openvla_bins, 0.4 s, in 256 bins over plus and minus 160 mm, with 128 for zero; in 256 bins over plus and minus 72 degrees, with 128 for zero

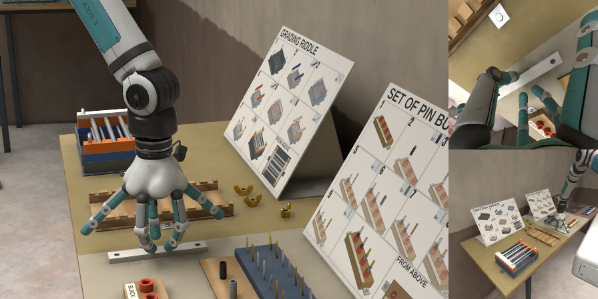R -109 147 1234, 1 94 33, 25 32 -91, 33, tips 0 -25 147, 113 -36 129, 14 20 146, -14 20 146, -113 -37 129. Base. Camera 578, -1 -94 -33

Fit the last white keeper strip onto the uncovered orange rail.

129 140 132 128 128 128 53 128 128 128 128 128 128 128 128 128 128 128 128 128 128 128 128 128 128
